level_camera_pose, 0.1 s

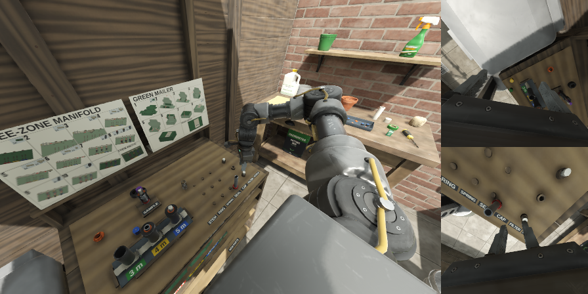R 114 559 525, -1 100 0, -11 0 99, 31. L -522 344 -22, 0 100 0, -7 0 100, 110. Base. Camera 690, 0 64 77, 100 0 0
R528640381499600500489500599031 L370586245500600500493500600110 B500500500

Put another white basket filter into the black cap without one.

R533646387500600500489500599031 L369586245
